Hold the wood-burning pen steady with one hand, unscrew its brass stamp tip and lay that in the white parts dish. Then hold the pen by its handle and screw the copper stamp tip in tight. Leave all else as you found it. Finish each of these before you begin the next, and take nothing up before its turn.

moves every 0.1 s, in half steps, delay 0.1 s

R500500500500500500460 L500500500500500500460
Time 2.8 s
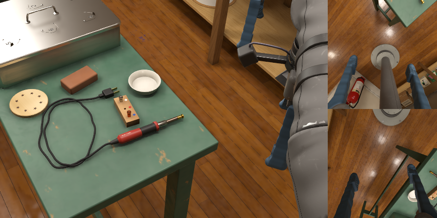C547 R557651456500600500465500406124e628590500 L556639366500600500535500594124e542583284

R496496493499500501460 L493504504500486500460
R493490483496498504460 L480510510500466500460
R486482467492498509500 L463518519500438500460
R482476455488496513460 L450522525500416500460
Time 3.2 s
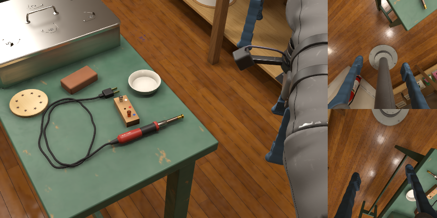C547 R556649453497600498466497406089e627590500 L553641368500600500517500599084e541584285

R481472448486496515460 L443526529500402500460
R479470446486496515460 L440528532500398500500
R478470445486496515465 L440530532500396500500
R478470445485494516500 L440528532500396503500e490540531
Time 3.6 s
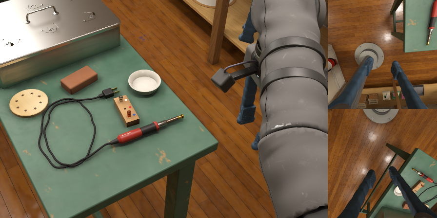C547 R553645445490599491468488406028e627590500 L543645372501600500463501593044e540588289

R478472445485494516500 L441528530500396503500
R479470446485496516500 L441528530500396503500
R478470445485496516500 L440528532501396501500
R478470445485496516500 L440528532501396501500
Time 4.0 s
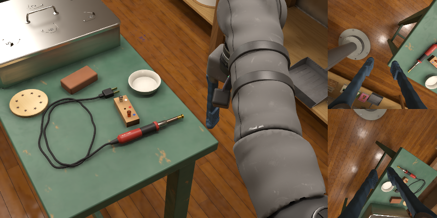C547 R549639435480596482473477407024e625591499 L533650378501600499414501551044e538595295

R478470445488496516500 L440528532501396501500
R478470445488496516500 L440528532500396503500e496540541
R478468445486496518500 L440528532500396503500
R479470446486496518500 L440530532500396503500
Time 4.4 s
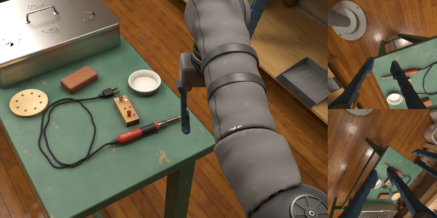C547 R545634425472592473478467408024e623591498 L522655384501600500401501487044e537601302

R479468446486496518500 L440530532501394501500
R478470445488496516500 L440528532501394501500
R478468445486496518500 L440528532501396501500
R479470446486496518500 L440528532499396501500
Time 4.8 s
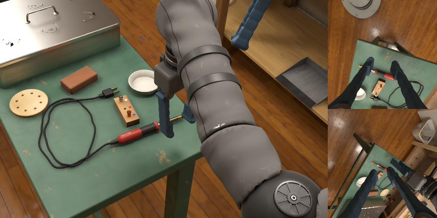C547 R541628415463586466484458411024e621593496 L511661390501600500430501429044e537607310

R479468446486496518500 L440528532499396501500e506510556
R478470445488496516500 L440528532500396503500e508502557
R478468445488496516500 L440528532500396503500e510500560
R479470446486496518500 L440528532500396503500e513498566
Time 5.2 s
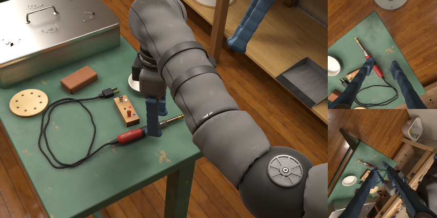C547 R537623405456579458491450414024e618594494 L500666395501600500488500401044e539610321

R482472452488498516500 L446524529500408503500
R485476462491498514500 L455518524500426503500
R490484474494498508500 L471510515500452503500
L485506508500476503500
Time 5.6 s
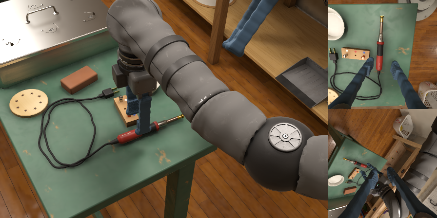C547 R534617396449572452498443418024e614596492 L490670400501600500544499410044e542609336

hold
hold
L499502501501500501487
L500522503
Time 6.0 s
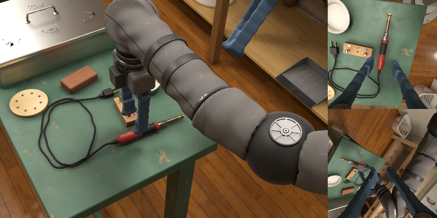C547 R533617396449571451498443418024e614597492 L490671401500600500547500412044e542610336

L501544501500502500500
L501554501
L501550501
L500542500e501516499
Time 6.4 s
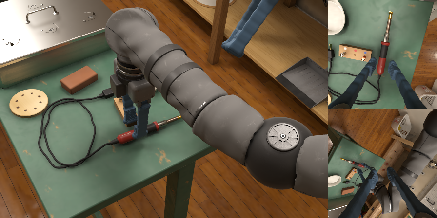C547 R533617396449571451498443418024e614597492 L490678401500600500546499411031e543613336

L500536500
L499526499
L500518500
L500510500
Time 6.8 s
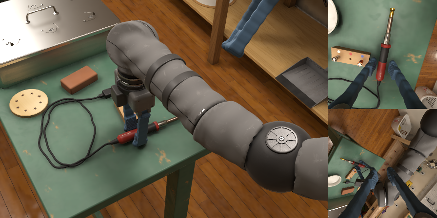C547 R533617396449571451498443418024e614597492 L490684401500600500546500411031e543616337

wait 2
L500502500500500500490
L500502500500500500490
L500502500500500500490
hold
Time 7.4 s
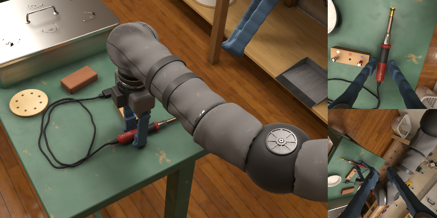C547 R533617396449571451498443418024e614597492 L490684401500600500546500411031e543616337

hold
L500500500500500500479
hold
hold
R497504497 L500482500
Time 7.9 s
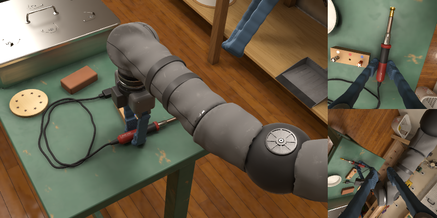C547 R533617396449571451498443418024e614597492 L490684401500600500546500411021e543616337

R495508494 L501462499
R489514491 L505444493501500499500
R488516489 L508436482505498493500
R487518488 L519440467515492481500
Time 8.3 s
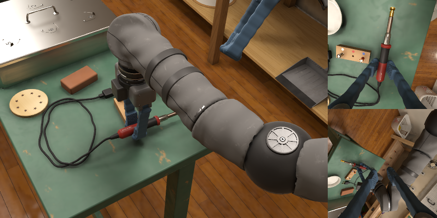C547 R532619395449571451498443418024e612598490 L491676400501600501547500412020e542612333

R488518487 L527446452526486469500
R488518487 L535454437534482460500
R487518488e488518489 L537458430535482455500
R488518489 L540460427534482454500
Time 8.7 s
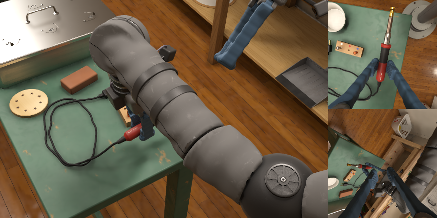C547 R529622392449571451498443418024e610600489 L496667390520596519556505417020e538613315

R488516487 L540460427531482454500
R488516489 L540460427531484454500
R488518489 L538460429530484452500
R489516491 L532466440525488459500
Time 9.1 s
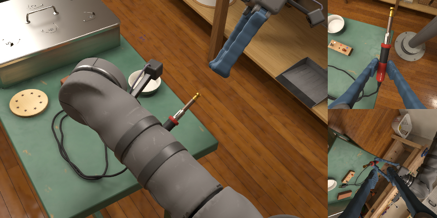C547 R527625391449571451498443418024e608602487 L502661378539584538564504424020e539617301

R492510491 L526474453519492467500
R496504496 L516484473510496481500
R499502499
hold
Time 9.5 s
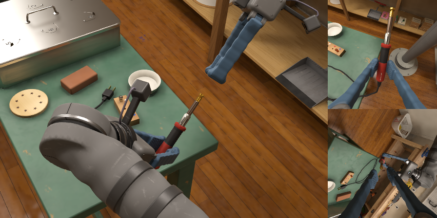C547 R526627389449571451498443418024e607603486 L506657370551571548569500427020e541621291

hold
hold
R497504497489516491497
R492510494477532480500
R488516489462550467500
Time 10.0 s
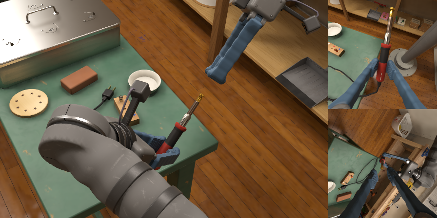C547 R526627389449571451496441419024e607603486 L506657370551571548569500427020e541621291

R487518488456560459500
R485520486449566454500
R485520484449568454500
R485522484448570453500
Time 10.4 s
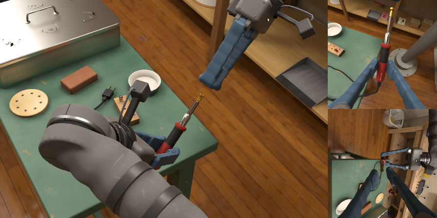C547 R524630387449571451456429445021e606604484 L506657370551571548569500427020e541621291

R485522486449568454500
R488518489457558461500
R491514492468544470500
R495508494480524483500
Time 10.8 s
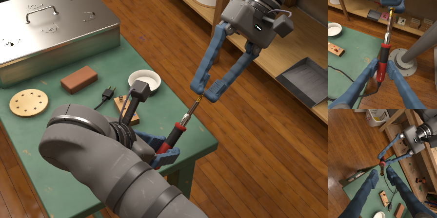C547 R521634384448570451421439496021e603605482 L506657370551571548569500427020e541621291

R497502497491510492500
R500500500
hold
hold
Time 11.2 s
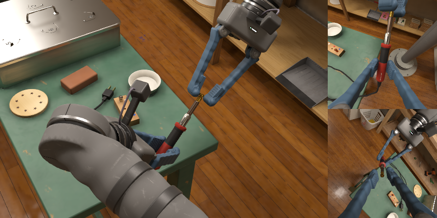C547 R520635384448570450418443506021e603605482 L506657370551571548569500427020e541621291

R500500503
R501500504
hold
hold
R500500500
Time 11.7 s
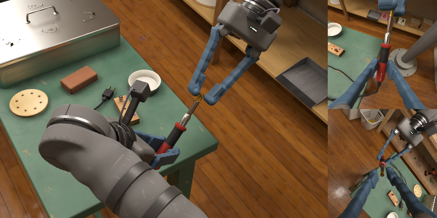C547 R521635384448570450418443506021e604605482 L506657370551571548569500427020e541621291

R500500500500500500479
hold
hold
hold
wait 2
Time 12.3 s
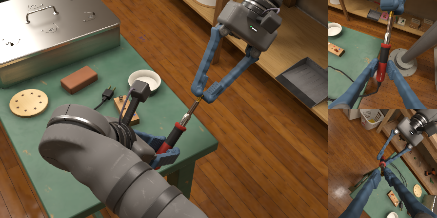C547 R521635384448570450418443506008e604605482 L506657370551571548569500427020e541621291

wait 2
R500500500525466526500
R500500500552432550500
R499502499570408567500
R499502499574402568500 L500500500
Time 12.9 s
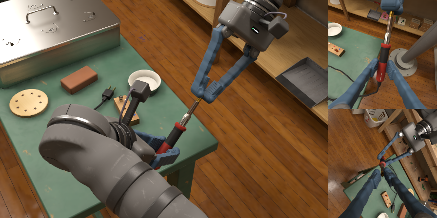C547 R521635384448569450427433483008e604606482 L506657370551571548569500427020e541621291

R497502497575400570500 L500500500501500499500
R499504499575400570500
R499504499574400571500
R499504499574400571500
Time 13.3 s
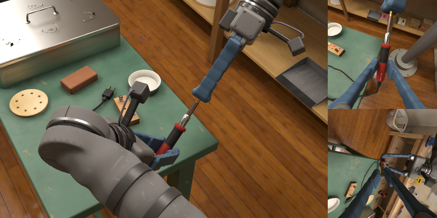C547 R520635384448570451498441419008e603608482 L506657370551571549569500427020e541621291

R497504497574402571500
R497504497575402570500
R497504497575402570500
R497506497575400570500
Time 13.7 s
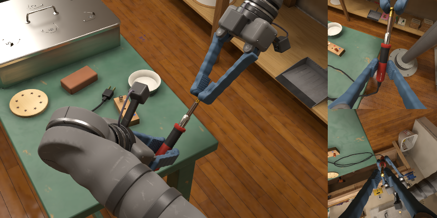C547 R520635384448569451565495424008e603609481 L506657370551571549569500427020e541621291

R497506497575400570500
R497506497574402571500
R496506496574402571500
R496506496575402570500
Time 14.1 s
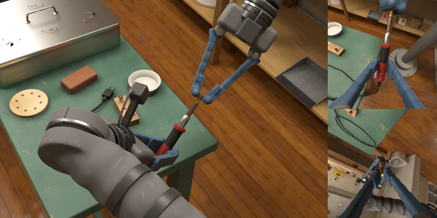C547 R520635384448569451585547476008e603611481 L506657370551571549569500428020e541621291

R496506496575400570500
R496508496575400570500
R497508497574400571500
R496510496574402571500
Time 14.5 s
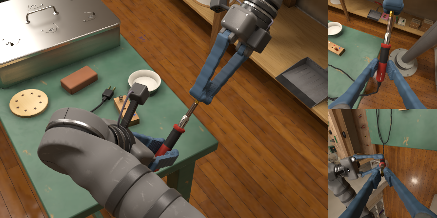C547 R520635384448569450548572550008e603612480 L506658370551571549569500428020e541621291

R496510496575402570500
R496508496575402570500
R497506497575400570500
R499506499575400570500
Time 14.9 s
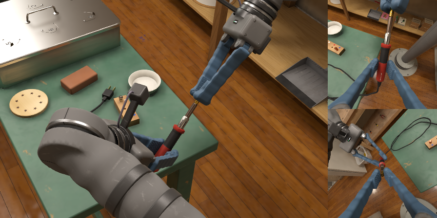C547 R520636384448569451475543587008e602613480 L506658370551571549569500428020e541621291

R499506499575400570500
R499504499570406567510
R499504499548436545507
R499506499524468521500
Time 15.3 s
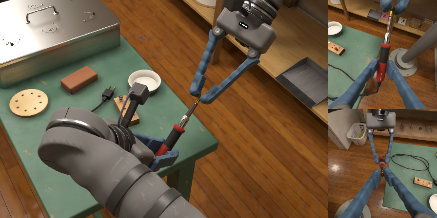C547 R520635384448569450419477553008e603614480 L506657370551571549569500428020e541621291

hold
hold
hold
hold
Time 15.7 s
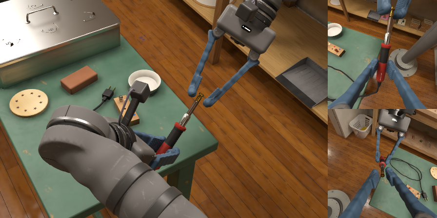C547 R520636383448570450416469545015e602614479 L506657370551571549569500427020e541621291

hold
hold
R500500500473534476500
R500500500449568452500e500504500
R500500500432592435500
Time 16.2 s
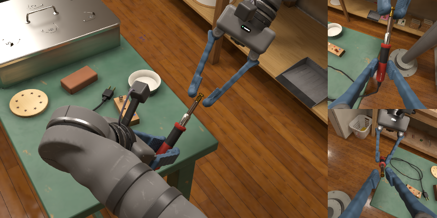C547 R520636383448570450417474550015e602614479 L506657370551571549569500427020e541621291

R500500500429596432500
R500498500428598430500
R500500500428598430500
R500500500428598430500
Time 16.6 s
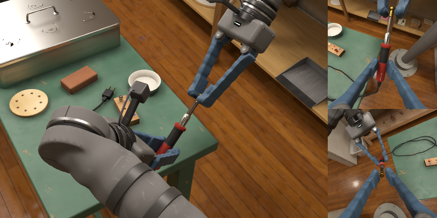C547 R520636383448569450461533586015e602614480 L506657370551571549569500427020e541621291

R500500500426598432500
R500498500426598432500
R500498500428598430500
R500500500428598430500
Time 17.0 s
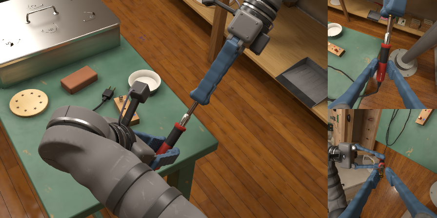C547 R520636383448569450542572555015e603612480 L506657370551571549569500427020e541621291

R500500500426598429500
R500502500425598430500
R500500500428598430500
R500500500428598430500
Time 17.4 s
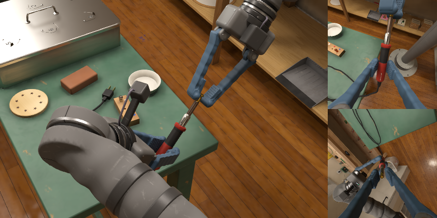C547 R520636384448569451584551483015e603611480 L506657370551571549569500427020e541621291

R501498499428598430500
R500500500426598432500
R500500500426596432500
R500500500426596432500
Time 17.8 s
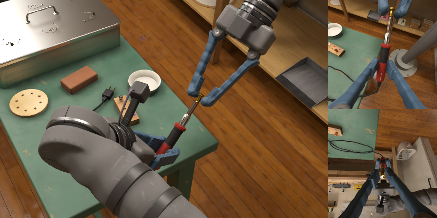C547 R520636383448570451564494423015e603610481 L506657370551571549569500427020e541621291

R500500500426598429500
R500500500426598429500
R500500500428598430500
R501500501426598432500
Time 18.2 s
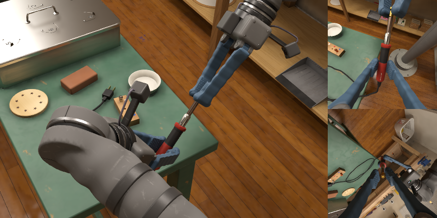C547 R520636383448570451507446416015e603608481 L506657370551571549569500427020e541621291

R501500501426598432500
R500500500426598432500
R500500500430592433500
R500500500449566452500
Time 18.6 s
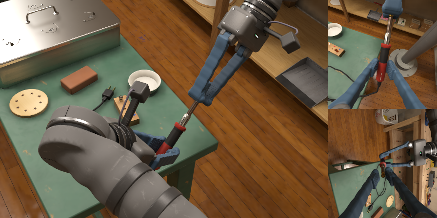C547 R520636384448570451439429465015e603607481 L506657370551571549569500427020e541621291

R500500500471538473500
R500500500487518488500
R500500500493510493500
R500500500495510494500
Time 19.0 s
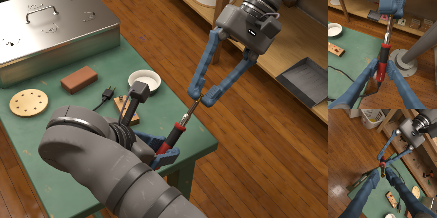C547 R520636383448570450419442503015e603606481 L506657370551571549569500427020e541621291

R500500500492510494500
R500498500492510494500
R500500500492508494500
R500500500493508493500
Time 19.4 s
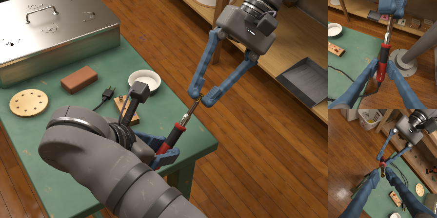C547 R520636383448569450417446512015e603606482 L506657370551571549569500427020e541621291

R500500500493510493500e501482501
R500500500493510493500e503466503
R507500481493506493500e500418500
R512504471493502493500e502352485
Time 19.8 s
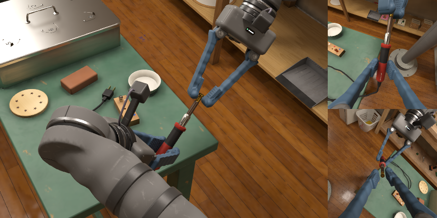C547 R520636383448570450415451519015e603600482 L506657370551571549569500427020e541621291

R503502492493508493500e516296470
R494498521493514493500e526310463
R493496528492516494500e525366465
R496496517492512494500e515418468
